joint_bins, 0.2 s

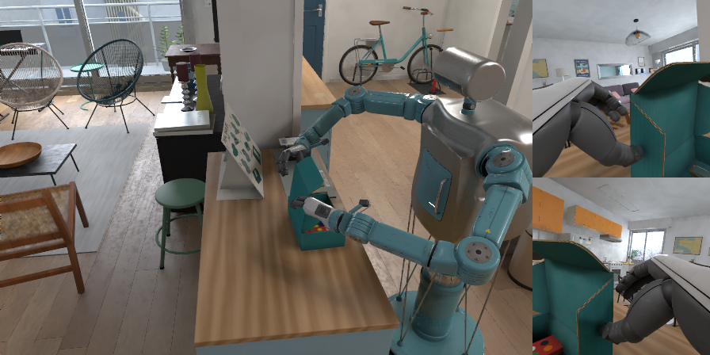R joints 95 48 -108 86 33 18 90, 608 -118 1027, 12 79 -60, 80 28 53, 51, tips 14 13 124, 21 79 125, 4 79 125. L joints 63 48 -62 95 105 -14 0, 599 106 1026, 19 -77 -61, -82 21 -53, 51, tips 14 -13 124, 21 -79 125, 4 -79 125. Torso joints 299. Base. Camera 809 1114 1737, -7 -86 -50, -100 10 -2

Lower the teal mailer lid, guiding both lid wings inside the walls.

105 133 153 132 125 136 95 133 128 128 128 128 128 128 128 128 128 96 119 164 132 147 120 67 132 128 128 128 128 128 128 128 128 128 128 128 128 128
